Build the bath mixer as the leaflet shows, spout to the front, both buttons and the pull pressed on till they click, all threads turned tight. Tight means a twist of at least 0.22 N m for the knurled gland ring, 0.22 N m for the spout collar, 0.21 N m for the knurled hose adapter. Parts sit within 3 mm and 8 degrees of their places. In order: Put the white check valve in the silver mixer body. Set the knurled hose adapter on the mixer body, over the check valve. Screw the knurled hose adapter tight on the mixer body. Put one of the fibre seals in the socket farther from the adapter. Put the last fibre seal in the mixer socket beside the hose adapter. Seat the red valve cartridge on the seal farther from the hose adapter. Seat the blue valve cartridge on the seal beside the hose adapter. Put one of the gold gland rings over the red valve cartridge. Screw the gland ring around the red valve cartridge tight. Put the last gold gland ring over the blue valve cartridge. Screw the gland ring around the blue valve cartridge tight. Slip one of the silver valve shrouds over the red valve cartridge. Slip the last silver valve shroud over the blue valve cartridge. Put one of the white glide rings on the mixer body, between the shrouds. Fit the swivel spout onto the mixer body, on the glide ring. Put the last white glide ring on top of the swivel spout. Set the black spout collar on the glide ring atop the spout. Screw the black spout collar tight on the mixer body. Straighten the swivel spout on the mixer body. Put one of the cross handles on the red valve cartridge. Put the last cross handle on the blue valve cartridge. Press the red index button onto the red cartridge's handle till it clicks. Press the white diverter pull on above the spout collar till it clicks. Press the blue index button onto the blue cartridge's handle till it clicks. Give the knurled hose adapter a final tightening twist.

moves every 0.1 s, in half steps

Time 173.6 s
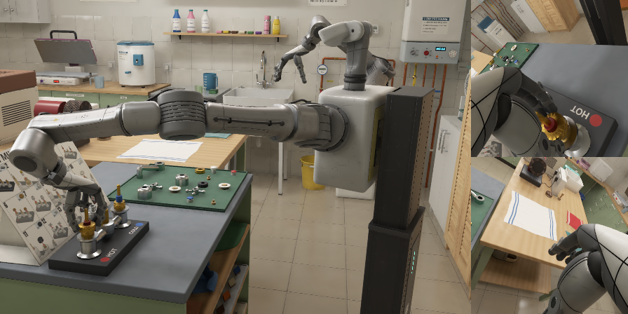C517 R558561730500600499414500551104t509490633i525612635m507613635r489613631e652554736 L414626509501600500436501423041t514478634i526421635m506422635r489454561e476554495

Lt499504500i500495500r500503507
L503498499500494500500t500501500i500499500m501498500r500503507
L503498499500460500500t500499500i500502500r500501506
L503498499499420502500e549472443
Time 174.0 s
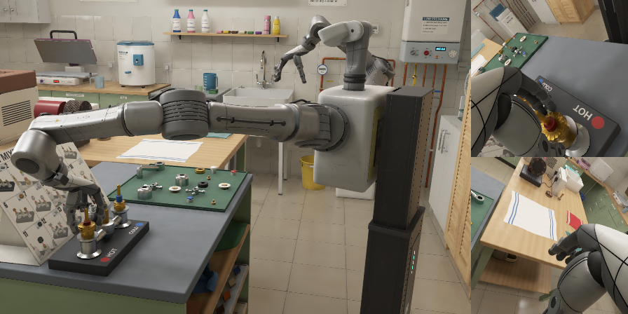C517 R557561730500600499414501551104t509490633i525612635m507613635r489613631e652554736 L413626509501600500446500416047t513481634i526418636m507418635r489457569e478553492

L504496498501400503500t500499500m500501500
L505494499502398501500r500500501
L504496500502398501500
L502498501502398501500
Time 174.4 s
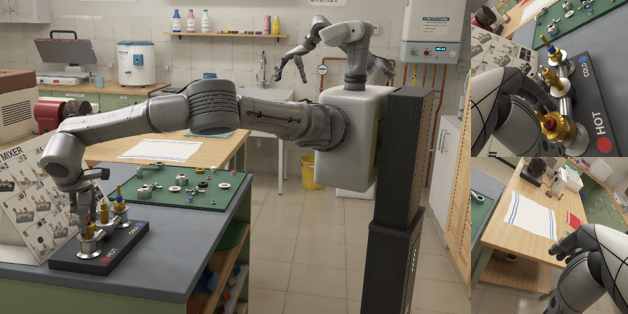C517 R558561730500600499414501551104t509490633i525612635m507613635r489613631e652554736 L414626508501600499526499403045t514480634i526419636m507419635r489456571e494546477

L503498499501408503500
L503496499501418503500
L502496501502426504500
L502496504501432505500
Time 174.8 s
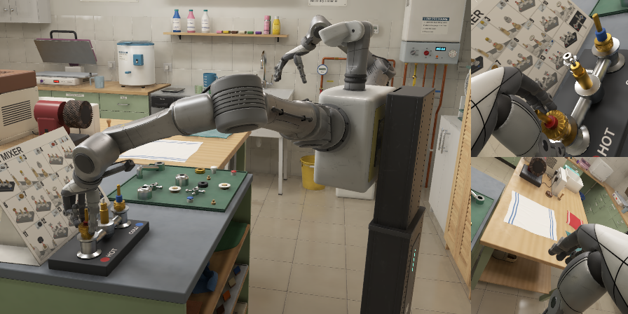C517 R558561730500600499414501551104t509490633i525612635m507613635r489613631e652553736 L414626508502600500572499430045t514480634i526419636m507419635r489457571e508542469

L502496504500436504500
L502496504501438503500
L502498504502436501500
L502498504501432503500
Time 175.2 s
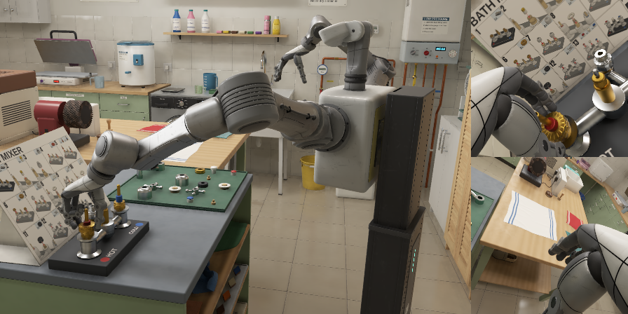C517 R558561730500600499414500551104t509490633i525612635m507613635r489613631e652553736 L414626509501600500597499477045t514480634i526419636m507419635r489457571e512542467

L502498501501428503500
L500498500501416503500
L500498500499404502500
L499498502499398502500
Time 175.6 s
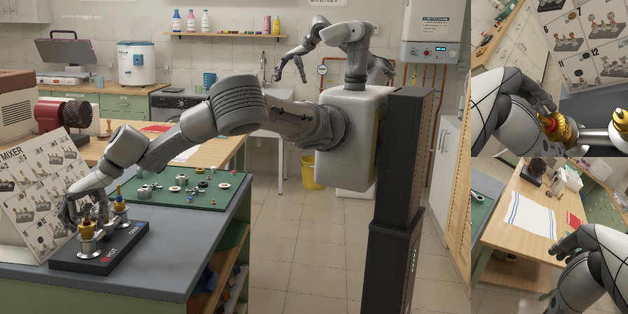C517 R558561730500600499414500551104t509490633i525612635m507613635r489613631e652553736 L413626509500600500591500541045t514480634i526419636m507419635r489457571e508543469

L499498502500398500500e427516543
L500500500500398500500
L500496500498398499500
L503498499499398497500
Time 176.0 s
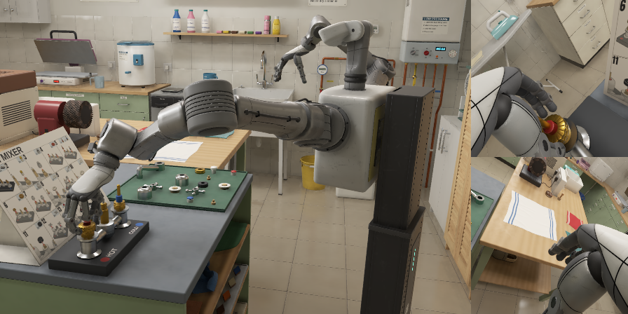C517 R558561730500600499414500551104t509490633i525612635m507613635r489613631e652553736 L413626508499600500547500588045t514480634i526419636m507419635r489456571e493546478

L502498501499406497500i500502500m500502500e430510565
L502500501498438496500i500505500m500505500
L502496501499472497500i500505500
L504498500499490497500i500505500m500505500
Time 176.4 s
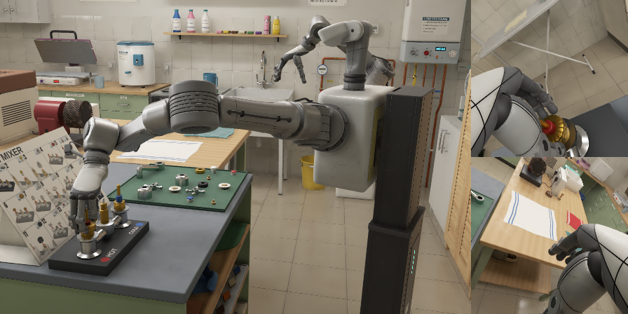C517 R557561730500600499414501551104t509490633i525612635m507613635r489613631e652554736 L413626508500600500500500600040t514480634i526424636m507424635r489457571e484548487

Li500505500m500504500
L503498499500500500500i500505500m500505500
Li500503500m500499500
Lt501490499i499504499m500504499r500500499
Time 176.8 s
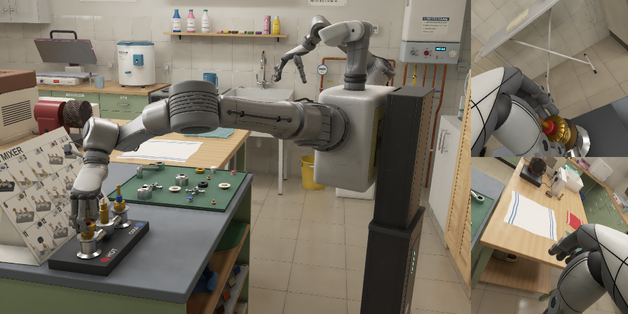C517 R558561730500600499414500551104t509490633i525612635m507613635r489613631e652554736 L413626508500600500500500600037t514480634i526427636m507425635r489456571e484548487

Lt502477495i498510497m500510496r500500497
Lt503470492i498514496m499514495
Lt502477494i498512496m499512496r500500497
Lt502476494i498514496m499514496r500500497
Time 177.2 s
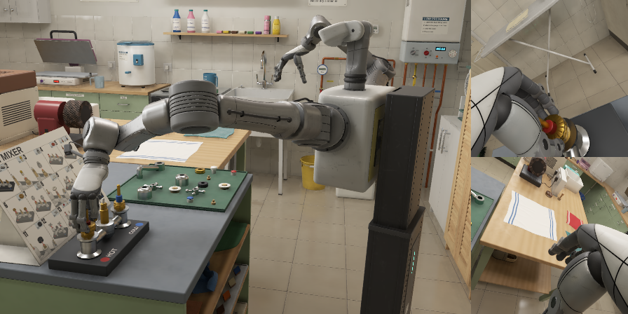C517 R558561730500600499414500551104t509490633i525612635m507613635r489613631e652554736 L413626508500600500500500600032t514476634i526428635m506426635r489456567e484548487

Lt502476494i498515496r500500497
L502500501500530500500t502475493m500514495r500500497
L502500501500570500500t502473492r500499497
L503500502500594500500t502470491i498516495m500516494r500499497
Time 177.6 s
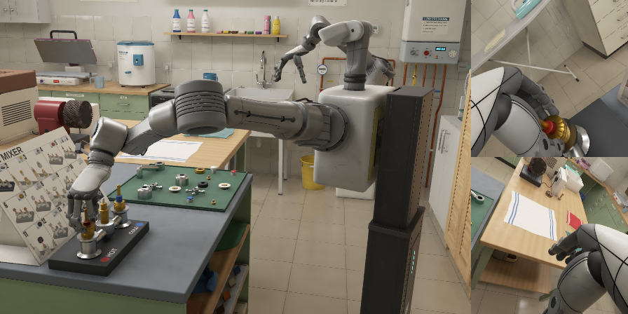C517 R558561730500600499414501551104t509490633i525612635m507613635r489613631e652554736 L413626508500600500524500597031t514476634i526429635m506427635r489456564e488547483

L504500500500602500500t503466489i497517494m500517493r500499497
L506500501502602501500t503466489r500499498
L506500501502602501500t502466488m499518492
L507500500502602501500t502467489r499498499
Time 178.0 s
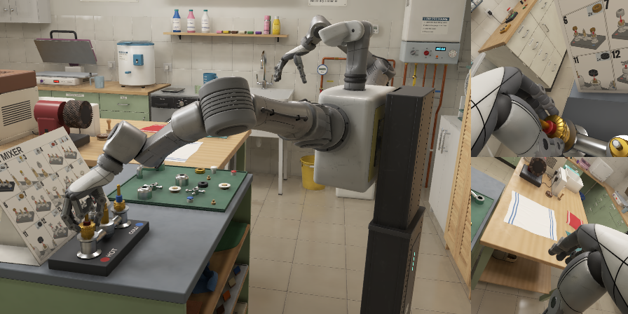C517 R558561730500600499414501551104t509490633i525612635m507613635r489613631e652554736 L413626509500600499584500555031t514475634i525429635m507427635r489455561e502544472

L507500500502602501500t502467489i498518494
L507500497502594501500t502467489
L507500497502582501500t502467489
L507500497502574501500t502467489
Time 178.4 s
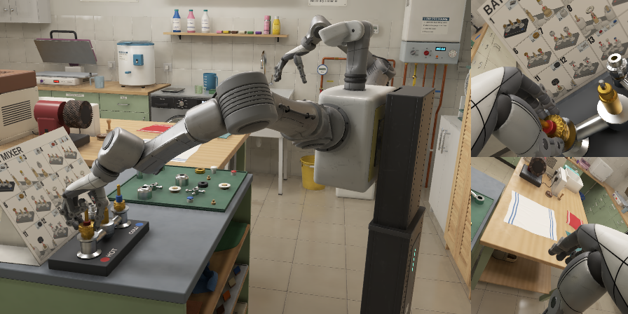C517 R558561730500600499414500551104t509490633i525612635m507613635r489613631e652554736 L413626510500600500598500483030t515474634i527430635m506426635r488453560e511542467

L506500494502568501500t502468489
L504502493500564500500t502468489
L504502493500562500500t501468489
L504502493500564500500t501468489
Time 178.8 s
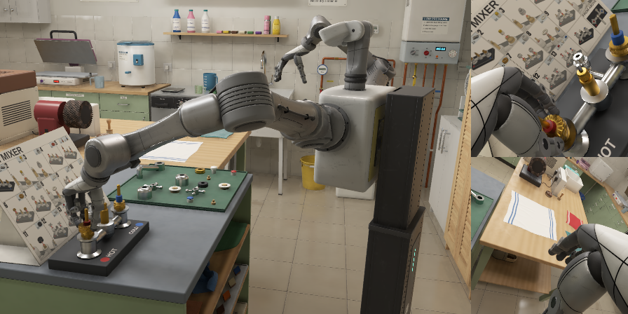C517 R558561730500600499414500551104t509490633i525612635m507613635r489613631e652554736 L414626509500600500583500444030t515474634i527429635m506426635r488453560e511542468

L504502493501568498500t501468489
L504502493499570497500t501468489
L503502495499580497500t501469489m500520492
L503502495500592500500t501469489e423516549
